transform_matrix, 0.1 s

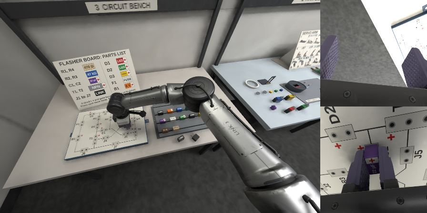R 570 12 26, 0 0 -100, -97 22 0, 17. L 526 452 265, 0 0 -100, 64 -77 0, 94. Base. Head -25 52. Camera 228 -32 552, 56 -26 -79, -42 -91 0
right matrix: -0.223 -0.975 0.000 0.570 -0.975 0.223 0.005 0.012 -0.005 0.001 -1.000 0.026; gripper: 0.017
left matrix: 0.768 0.641 0.004 0.526 0.641 -0.768 0.002 0.452 0.004 0.001 -1.000 0.265; gripper: 0.094
base: 0.000 0.000 0.000
head: -0.435 0.906

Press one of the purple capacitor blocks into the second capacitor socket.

right matrix: -0.222 -0.975 0.000 0.570 -0.975 0.222 0.007 0.012 -0.007 0.001 -1.000 0.026; gripper: 0.032
left matrix: 0.768 0.641 0.004 0.526 0.641 -0.768 0.002 0.452 0.004 0.001 -1.000 0.264
